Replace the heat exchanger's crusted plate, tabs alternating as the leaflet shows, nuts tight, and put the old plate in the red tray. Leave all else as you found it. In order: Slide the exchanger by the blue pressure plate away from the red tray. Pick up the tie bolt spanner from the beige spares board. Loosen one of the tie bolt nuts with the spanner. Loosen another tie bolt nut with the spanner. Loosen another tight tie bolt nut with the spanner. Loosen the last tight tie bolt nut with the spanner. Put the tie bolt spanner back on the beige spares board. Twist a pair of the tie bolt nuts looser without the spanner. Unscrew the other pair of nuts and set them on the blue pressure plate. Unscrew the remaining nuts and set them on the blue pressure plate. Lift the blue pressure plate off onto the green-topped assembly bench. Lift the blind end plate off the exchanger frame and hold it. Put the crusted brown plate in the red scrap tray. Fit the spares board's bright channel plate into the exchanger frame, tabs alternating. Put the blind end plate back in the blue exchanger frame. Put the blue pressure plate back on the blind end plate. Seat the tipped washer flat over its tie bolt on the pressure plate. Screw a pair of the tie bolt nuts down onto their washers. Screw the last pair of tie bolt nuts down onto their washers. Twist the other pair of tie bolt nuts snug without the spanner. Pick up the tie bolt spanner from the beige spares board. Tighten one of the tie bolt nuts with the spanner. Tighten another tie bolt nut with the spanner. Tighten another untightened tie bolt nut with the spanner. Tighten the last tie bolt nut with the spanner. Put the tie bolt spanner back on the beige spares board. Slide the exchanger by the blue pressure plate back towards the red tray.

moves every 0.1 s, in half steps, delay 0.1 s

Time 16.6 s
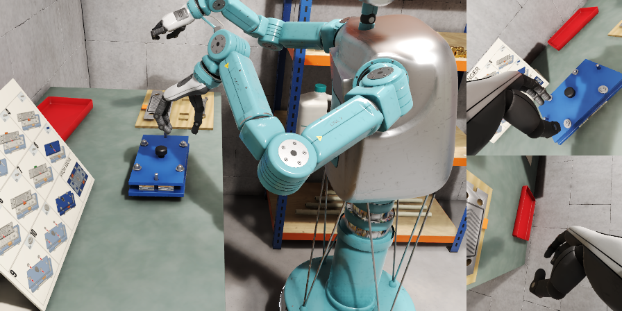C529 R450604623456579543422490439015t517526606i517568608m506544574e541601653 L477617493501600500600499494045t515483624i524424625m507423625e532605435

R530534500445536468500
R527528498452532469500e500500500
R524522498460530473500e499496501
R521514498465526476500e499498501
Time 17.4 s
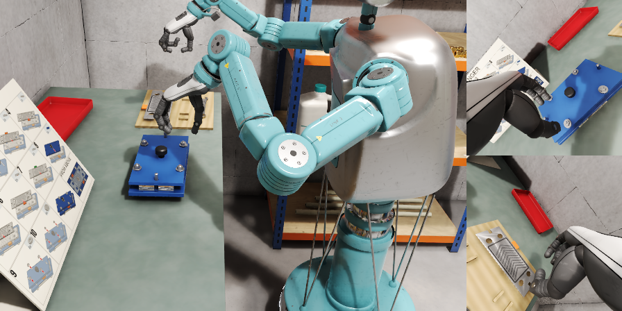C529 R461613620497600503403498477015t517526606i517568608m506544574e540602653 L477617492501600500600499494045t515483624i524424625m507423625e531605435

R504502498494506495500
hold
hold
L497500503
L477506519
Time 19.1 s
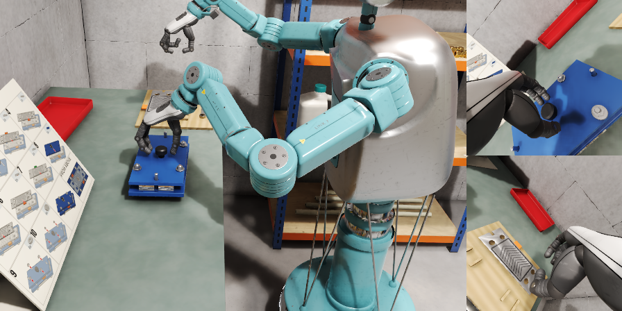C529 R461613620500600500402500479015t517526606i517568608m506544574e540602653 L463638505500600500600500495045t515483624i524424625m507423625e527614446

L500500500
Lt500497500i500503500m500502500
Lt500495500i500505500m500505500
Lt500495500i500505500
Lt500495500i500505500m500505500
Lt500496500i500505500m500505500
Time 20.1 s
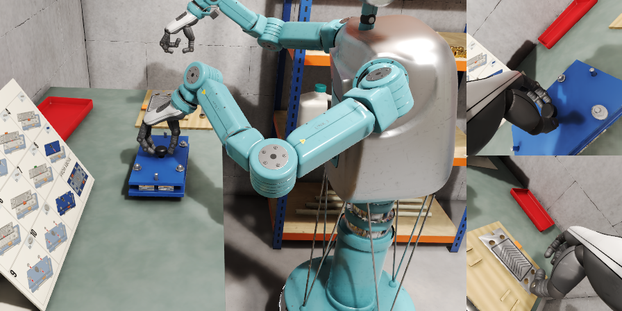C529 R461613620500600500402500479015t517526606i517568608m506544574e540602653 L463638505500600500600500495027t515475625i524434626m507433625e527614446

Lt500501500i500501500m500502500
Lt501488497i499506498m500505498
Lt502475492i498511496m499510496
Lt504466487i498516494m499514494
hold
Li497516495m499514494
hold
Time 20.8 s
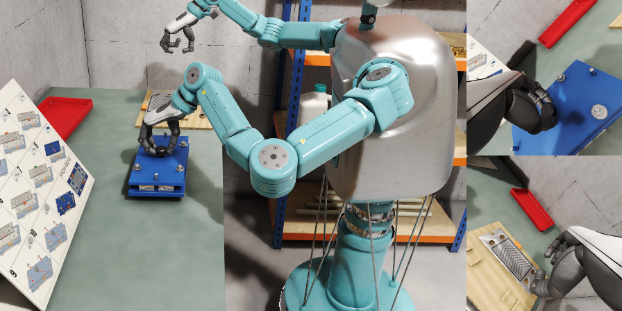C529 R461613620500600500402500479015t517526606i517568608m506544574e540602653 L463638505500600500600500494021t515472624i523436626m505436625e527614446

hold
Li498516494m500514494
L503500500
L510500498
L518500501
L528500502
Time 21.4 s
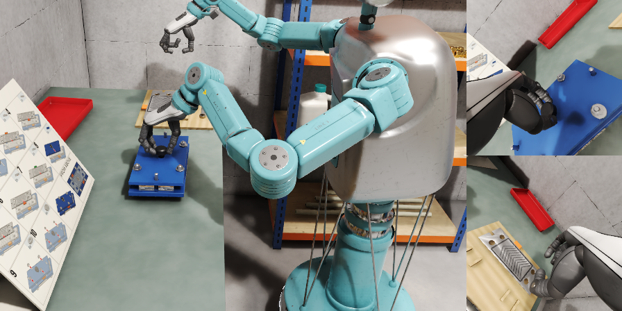C529 R461613620500600500402500479015t517526606i517568608m506544574e540602653 L464638505499600500600501495021t515470624i525434626m506434625e528614446

L537500502t503473489i496520493m500517493
L543500504t503474489i496521494m500518493
L540500504
L531500505
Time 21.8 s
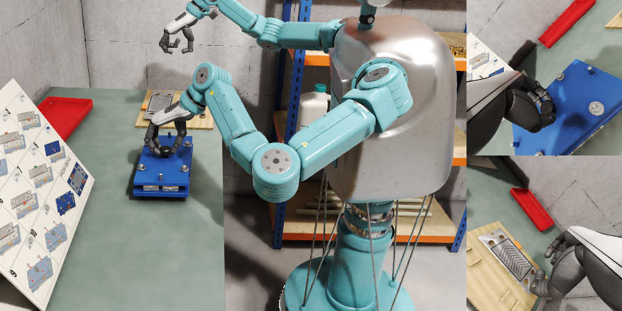C529 R461613620500600500402500479015t517526606i517568608m506544574e540602653 L469638505498600500600502495021t516466623i525431627m506431626e529615444

L521500504
hold
hold
hold
L517500502
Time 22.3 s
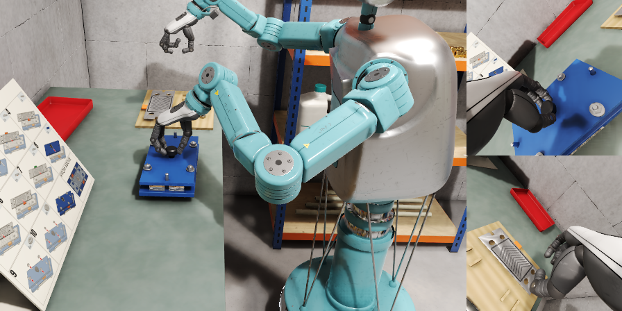C529 R461613620500600500402500479015t517526606i517568608m506544574e540602653 L471638505499600500600501495021t515467623i525432627m506431626e530616443

L523500502
L524502503
hold
hold
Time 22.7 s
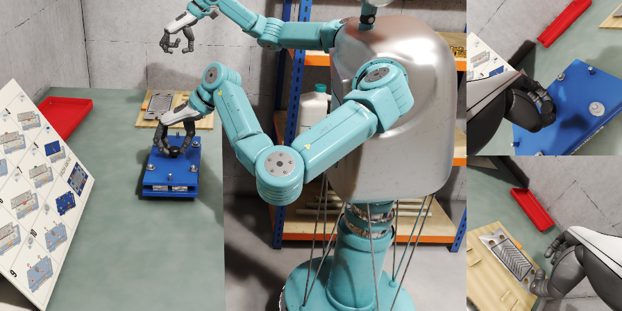C529 R461613620500600500402500479015t517526606i517568608m506544574e540602653 L473638505498600500600502495021t515467623i525431627m506431626e530616443

hold
hold
L501502501t501487495i498511497m500510497
L496500502t500501500i500501500m500501500
L496500502i500499500m500499500
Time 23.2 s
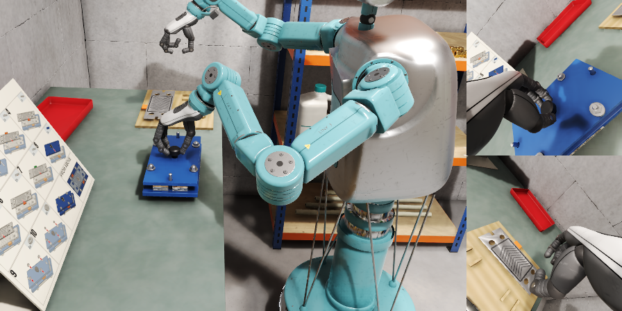C529 R461613620500600500402500479015t517526606i517568608m506544574e540602653 L472638505499600500600501495022t515469624i525432626m506431626e530616443

Lt500500499i500497500m500497500
L499490501t500500499i500497500m500497500
L500476506t500501500i500496500m500497500
L502460530t500509500i499493499m500493499
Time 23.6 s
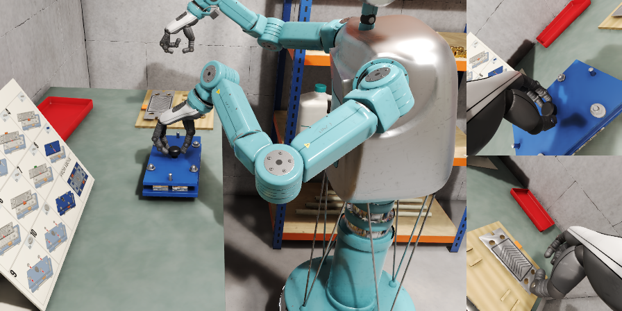C529 R461613620500600500402500479015t517526606i517568608m506544574e540602653 L472636505500600500600500495028t515471623i526428627m506428626e529615444

L508454559t500510501i499495499m500495499
L511466582i499498499m500498499
L514486590t500504501m500502500
L514498596i499502500e467492579
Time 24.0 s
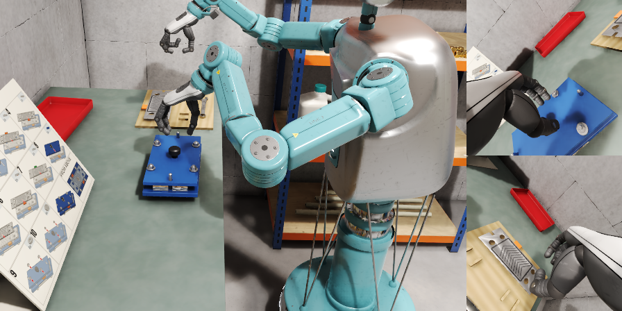C529 R461613620500600500402500479015t517526606i517568608m506544574e540602653 L474629520500600500600500495041t515481624i525424626m506424625e521613457

L514500601
L515502607
L516506608
L518508610e483472585
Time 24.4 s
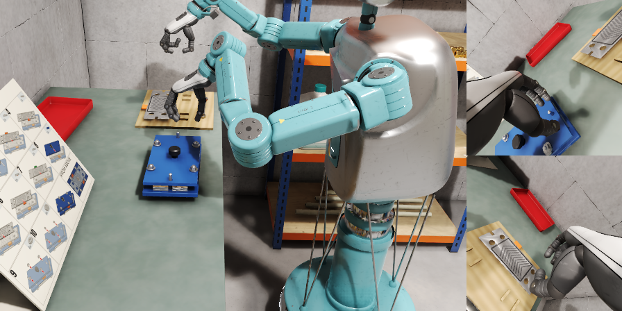C529 R461613620500600500402500479015t517526606i517568608m506544574e540602653 L477630542500600500600500495040t515481625i524426626m506426625e516611475

L518512610e483448577
L516514608e487442575
L515518607e498464586
L515522604e507474589
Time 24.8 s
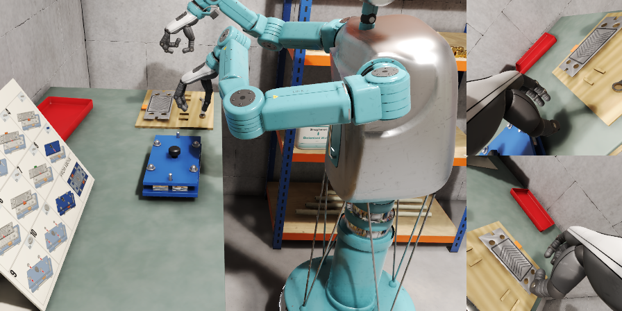C529 R461613620500600500402500479015t517526606i517568608m506544574e540602653 L481633564500600499600500495040t515481625i524426626m506426625e514602492

L516526600e511466585
L514530593e514456579
L511536585e521470574
L509544569e525496567
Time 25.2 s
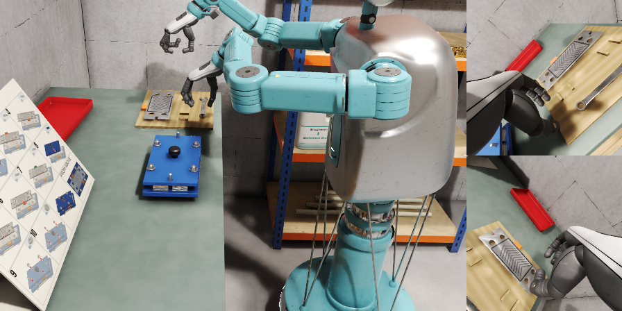C529 R461613620500600500402500479015t517526606i517568608m506544574e540602653 L483639584500600499600500495040t515481625i524426626m506426625e517595510

L509548555
L505534532
hold
hold
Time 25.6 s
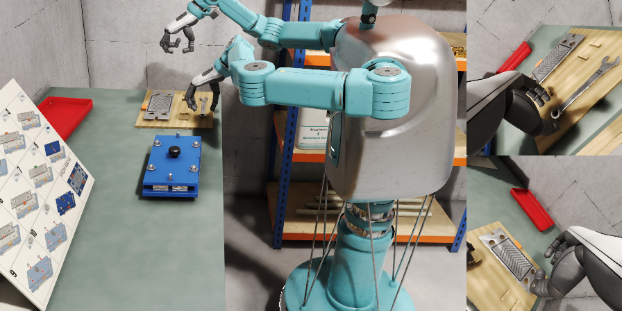C529 R461613620500600500402500479015t517526606i517568608m506544574e540601653 L484646592500600500600500495040t515481625i524426626m506426625e521597517

hold
hold
L497516500t500497500i500503500m500503500
L496532499499502499500t500494499i500503499m500503499
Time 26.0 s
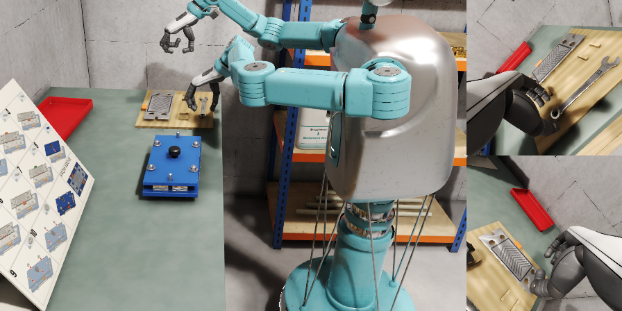C529 R461613620500600500402500479015t517526606i517568608m506544574e540601653 L484646592500600500600500495039t515481625i524426626m506426625e521597517

L497532500t500497500i500502500m500502500
L499522501t500494499i500503499m500503499
L500512500t500501500i500500501m501500500
hold
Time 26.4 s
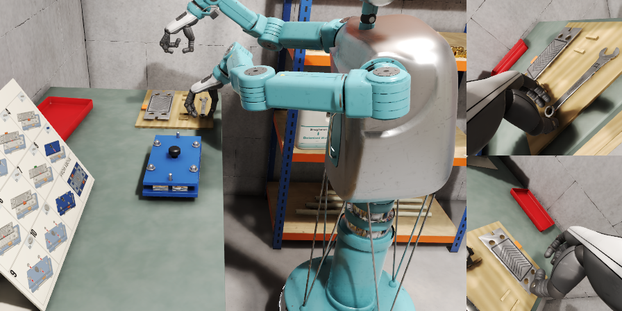C529 R461613620500600500402500479015t517526606i517568608m506544574e540601653 L484651592500600499600500494031t515475624i524429625m506430625e521600518

Li500499500
hold
hold
Lt500496500i500504500m500504500
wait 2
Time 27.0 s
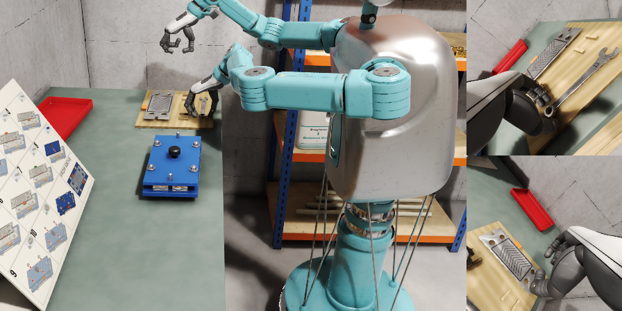C529 R462613620500600500402500479015t517526606i517568608m506544574e540601653 L484651592500600500600500494031t515476624i524430625m507430625e521600517

Lt500496500i500504500m500504500
Lt500496500i500504500m500504500
Li500504500m500504500
Lt500496500i500504500m500503500
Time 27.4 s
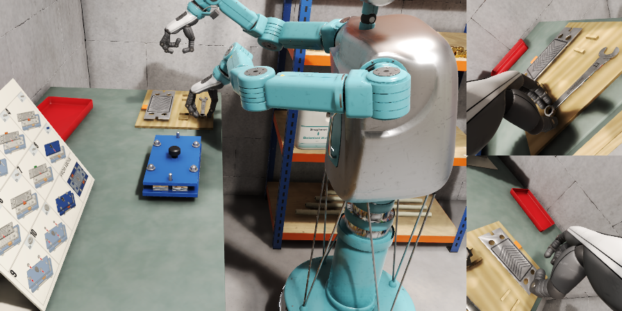C529 R462613620500600500402500479015t517526606i517568608m506544574e540601653 L484651592500600500600500494023t515473624i524435625m507435625e521600517

Li500502500
Lt501488497i499505498m499505498
Lt502480494i499509497m499509497
hold
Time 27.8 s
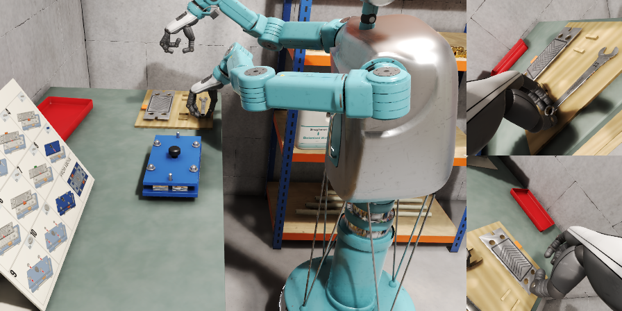C529 R462613620500600500402500479015t517526606i517568608m506544574e540601653 L484651592501600499600499494015t515468624i523438625m506438624e521600517

Lt501489497i499506499m500505499
Lt501490497i499505499m500505498
Lt501492497i499504499m500504498
Lt501494498i499503499m500503499
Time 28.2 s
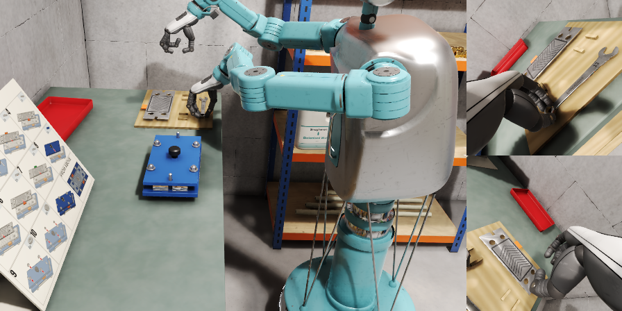C529 R461613620500600500402500479015t517526606i517568608m506544574e540601653 L484651591500600499600500494013t515467624i524439625m506439625e521600517

Lt500496499i500502500m500502500
Lt500496499
Li500501500m500502499
L500498500t500496499m500501499
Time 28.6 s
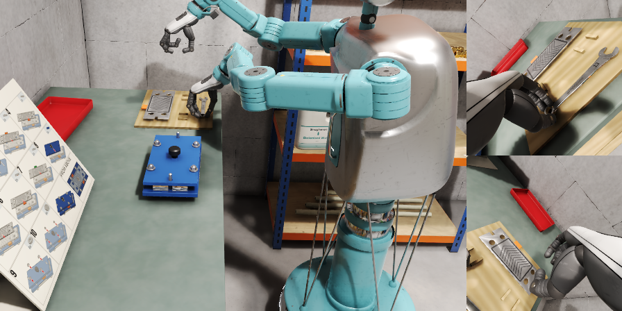C529 R462613620500600500402500479015t517526606i517568608m506544574e540601653 L484651591500600499600500494014t515468624i524439625m506439625e521600517

L498494496t500498499i500500499
L499492475t500498500
L501496452
L501498441t501494499i499502500m500502499
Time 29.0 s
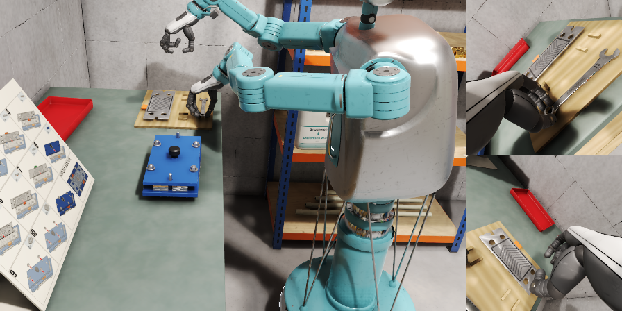C529 R461613620500600500402500479015t517526606i517568608m506544574e540601653 L484650587500600500600500494015t515469624i524438624m506439625e519600512

L502500439t501491498i499504500m500504499e477500434
L501500438t501493498m500503499e478496436
L501500438m500504499
L500500439t500496499i500503499m500503499
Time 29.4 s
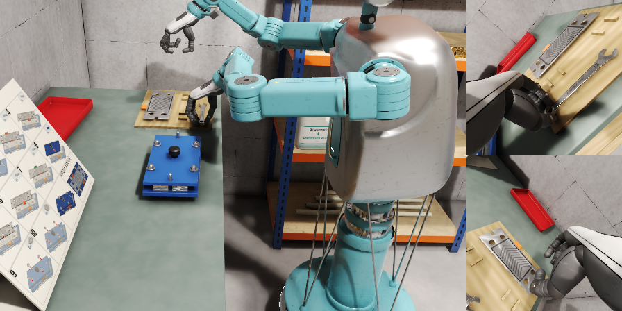C529 R461613620500600500402500479015t517526606i517568608m506544574e540602653 L484650574500600500600500494014t515468624i524439625m507439625e515600499

L501500443t500498500i500501500m500502500
L500504465t500498500
L501508487t500498500m500501500
L500508500t500499499
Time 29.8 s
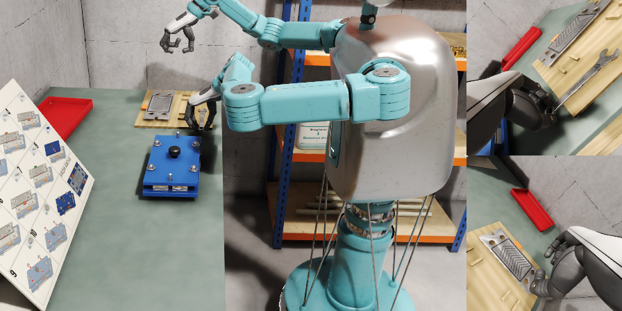C529 R461613620500600500402500479015t517526606i517568608m506544574e540602653 L484651566500600500600500494015t515469625i524439626m507439625e514602491

hold
hold
Lt500499500i500500499
Lm500500499
R511502488500498500500 Lt500499500i500499500m500500499
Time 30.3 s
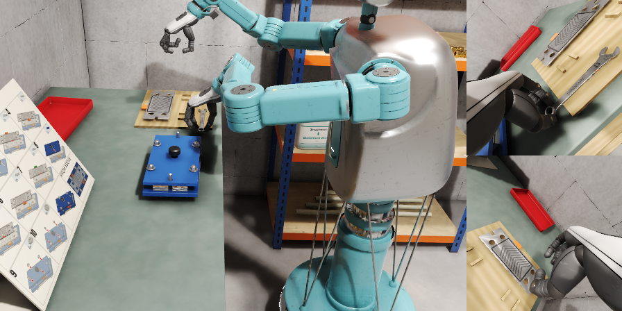C529 R461613620500600500402500479015t517526606i517568608m506544574e540602653 L484652566500600499600500494016t515470624i524439625m507439625e514602491

R530506465500496500500 Lt500500499i500500501m500500501
R545514446500494500500 L501500499508498500500t500501500i500499501m500499501
R553524438499492499500e514518508 L501504496518496498500t500502500i500499500m500498500
R553540435499492499500 L500506494525496499500t500503500i500498499m500497499
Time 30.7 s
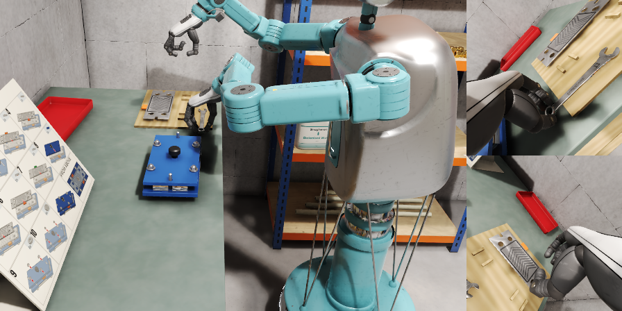C529 R468615612499600500403500476015t517526606i517568608m506544574e542605654 L485652566501600503600500494017t515470624i524438626m507438626e514603489

R550554438500492500500 L500506494528496499500t500503500i500497500m500497500
R545570443500490500500 L501506496523496499500t500505500i500493500m500494500
R540580452499490499500 Lt500503500
R533586462499490499500 Li500496500
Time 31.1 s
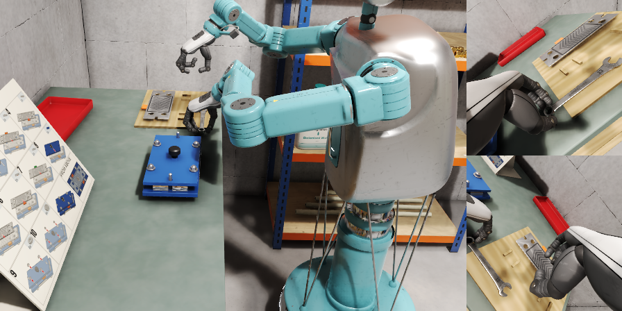C529 R478627600499600500405499470015t517526606i517568608m506544574e546613655 L485653566501598520600500497026t515474624i524433625m507433625e515607482

R525590471499492499500 L500500500500500500500
R516586480500492500500 L500500500
R511582488500492500500
R505566494
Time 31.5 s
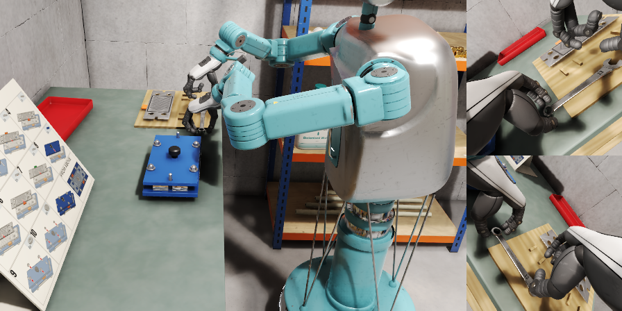C529 R483645594500600500407500464015t517526606i517568608m506544574e552621655 L485653566501598520600500497029t515475624i524431625m507431625e515607482

R503550497
R501534499
R500522500
R500512500
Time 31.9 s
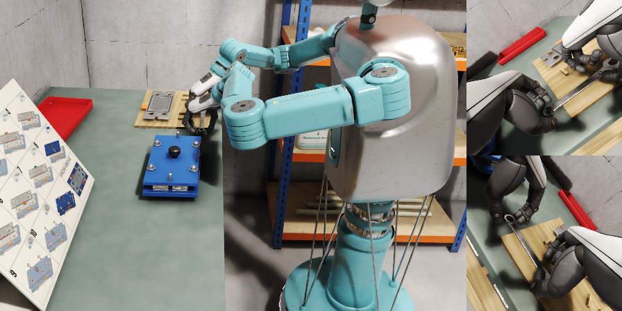C529 R483655593500600500407500463015t517526606i517568608m506544574e554624655 L485653566501598520600500497029t515475624i524431625m507431625e515607482

R500506500
hold
hold
hold
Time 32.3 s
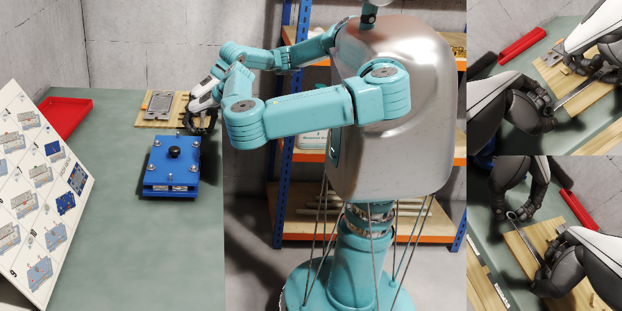C529 R483656593500600500407500463015t517526606i517568608m506544574e554624654 L485653566501598520600500497029t515475624i524431625m507431625e515607482

Lt501496500i500505500m500505500
hold
Lt500496500i500505500m500505500
Lt500497500i500504500m500504500
Lt500499500i500501500m500501500
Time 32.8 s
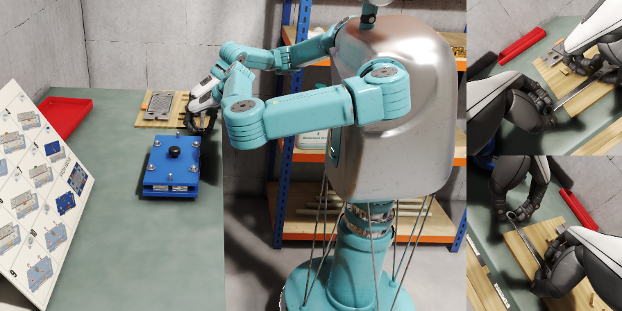C529 R483656593500600500407500463015t517526606i517568608m506544574e554624654 L485653566501598520600500497020t515471624i524436626m507436625e515607482

Lt501493499i499504499m500504499
Lt500501500i500501500m500501500
Lt500495499i499504499m500504499
Lt501490497i499506498m499505498
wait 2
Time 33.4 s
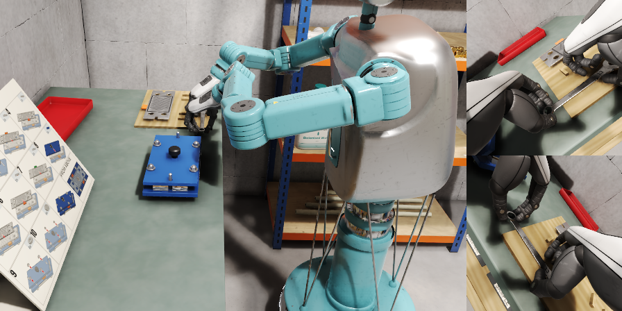C529 R483656593500600500407500463015t517526606i517568608m506544574e554624654 L485653566501598520600500497013t515468623i523439625m506439625e515607482

Lt501492498i500504499
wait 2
L499490501494500500500t500493498m500503499
L499478504486500500500t500494498e492470526
L499472507482500499500t500495499i499503500
L502470507482500499500t500496499m500502499
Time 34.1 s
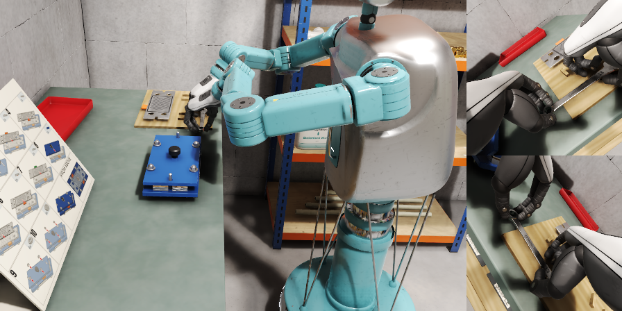C529 R483656593500600500407500463015t517526606i517568608m506544574e554624654 L484650566501599514600500497014t515468624i524439625m506439625e513603486

L502458504487500499500
L501450501t500497499i499502499m500501500
L500466500t500498500
Lt500499500i500501499m501500500
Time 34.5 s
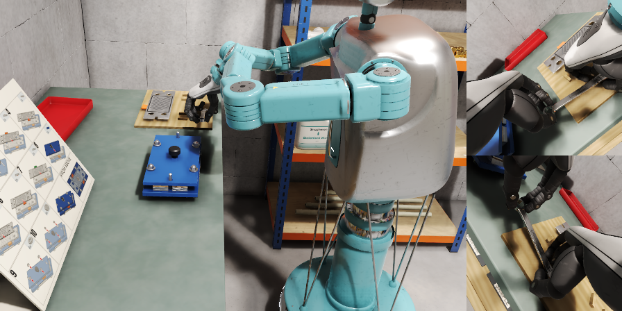C529 R483656593500600500407500463015t517526606i517568608m506544574e554624654 L485642567501600507600499498015t515469624i523439625m506439625e513598489

hold
L500500500
hold
Rt500505500i500495500 Lt500497499m500501500
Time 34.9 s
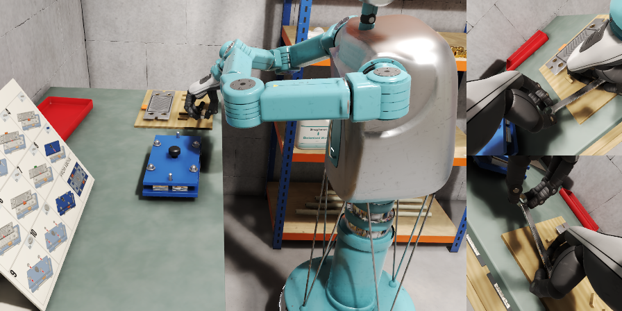C529 R483656593500600500407500463015t517526606i517568608m506544574e554624654 L485641567501600507600499497016t515469624i524439625m507438625e513598489

hold
Ri501495500
Ri501495500 Lt501496500i500502500m500502500
Ri501495500 Lt501495499m499503499
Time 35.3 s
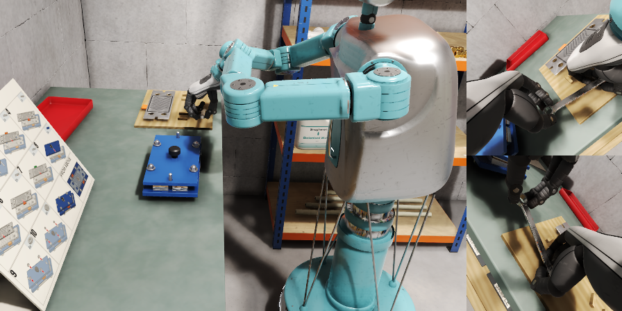C529 R483656593500600500407500463008t517530606i518563608m506544574e554624654 L485641567501600507600499497015t515469624i524439625m507438625e513598489

Rt500501500i500495500 Li499503499
Rt500503500i500495500 Lt500496499i499503499
Rt500504500i500495500 Lt500498499
Ri501495500 Lt500498500i500502500m500501500
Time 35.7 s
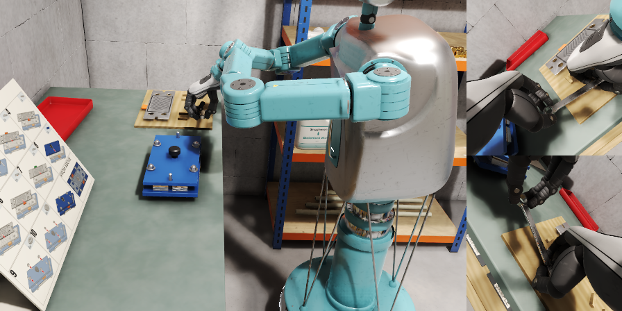C529 R483656593500600500407500463002t517533606i518557608m506544574e554624654 L485641567501600507600499497015t515469624i524439625m506439625e513598489

Rt501504500i501495500 Lt500499500i500501500
Ri501495500
Rt500503500
Rt500503500
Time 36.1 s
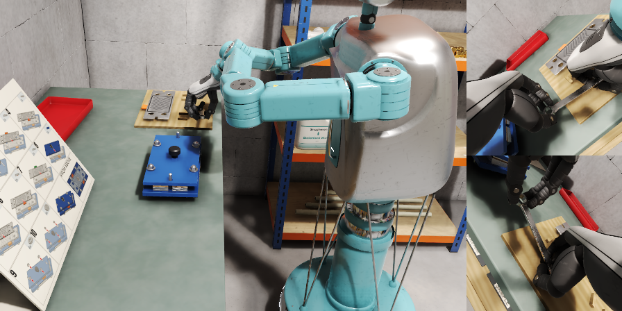C529 R483656593500600500407500463000t518537607i520551608m506544574e554624654 L485641567501600507600499497015t515470624i524439625m506439625e513598489

Rt500503500 Lt500499500
Rt500505500
Rt500505499
Rt500502498i500498498m500500499
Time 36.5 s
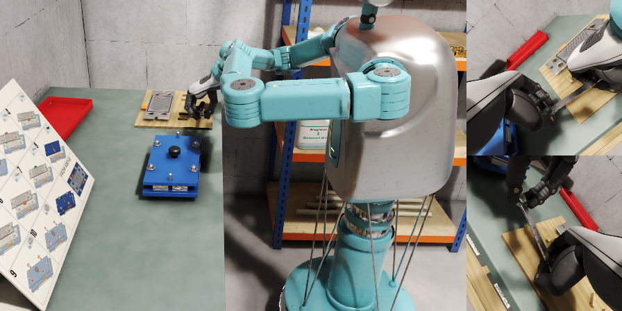C529 R483656593500600500407500463000t518540607i519551609m506544575e554624654 L485641567501600507600499497016t515470625i524439625m506439625e513598489

Rt500502498i500497498m500500497
hold
R500496500t501504497i501496497m500500497 L500498500
R501476501t501503498i501497498m500500497 L499492499503500500500
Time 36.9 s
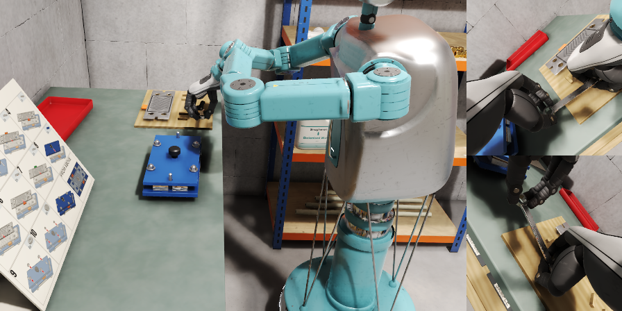C529 R483656593500600500407500463000t517540606i519551608m506544572e554624654 L485641567501600507600499497016t515470625i524440625m506439625e513598489

R503454503i501496498m500500497 L498484496506500500500
R502442504i500497499m500500497 L500474494510500501500
R500440503m500500497 L501464496516500501500
R501434501t500504498i500497498m500500497e480468503 L500452497517500499500e498484473
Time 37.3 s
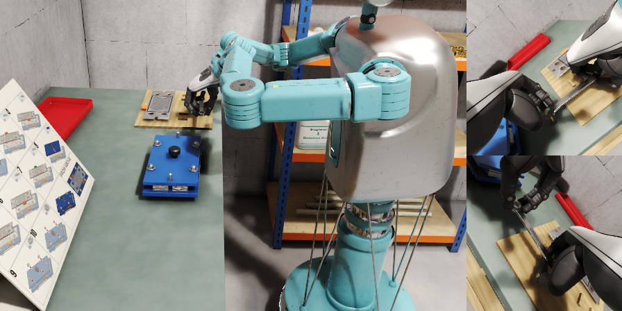C529 R484645594500600500407500463000t518539606i519550608m506544568e552620655 L485636566501599514600499497016t515470625i524440625m506439625e512597486

R500432500i501496498m500500497 L500446497514500500500
R500452500t501505497i501495497m500500497 L500460497508500500500
Rt501506497m500500497
Rt501507496i501494496m500501498 L500500500500500500500
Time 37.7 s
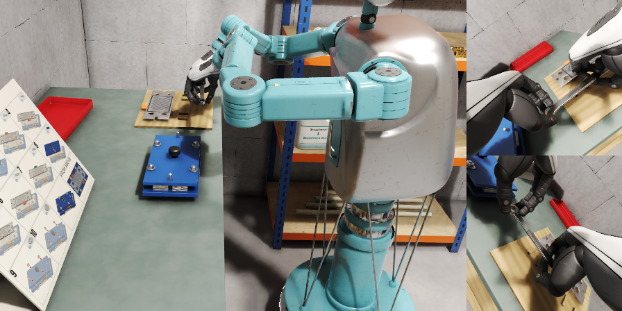C529 R484635594500600500407500463000t518539606i519550607m507544564e549616655 L485628566501598521600499497016t515470625i524440625m506439625e512594483

hold
Rt500503499i500498499m500501498
Rt500501499i500500499m500500501 B503502503
Rm500499502 B512508510
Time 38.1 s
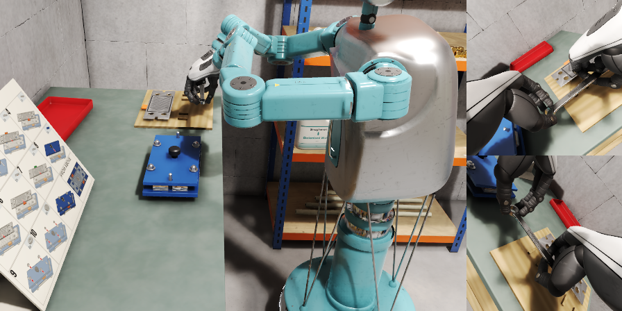C529 R484635594500600500407500463000t517539606i519550608m507545563e548616655 L484628566501598520600500498016t515470625i524440625m506439625e512594482

Rm500499504 B524517520
B535525529
Rm500500503 B543531536
B547534540
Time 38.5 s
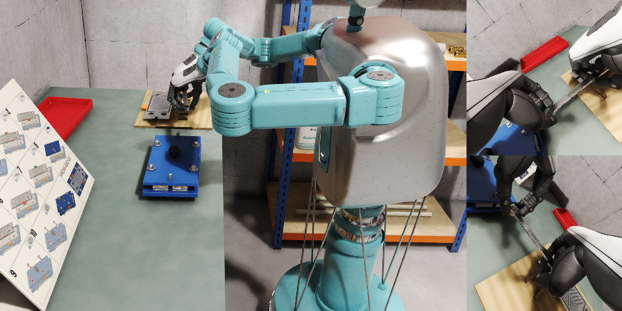C529 R465636574500600500410500455000t517539606i519551607m507544566e525616640 L469629546499598520600500506016t515470625i524440625m506439625e503594465

B547534540
B543531536
B536525530
B526518522
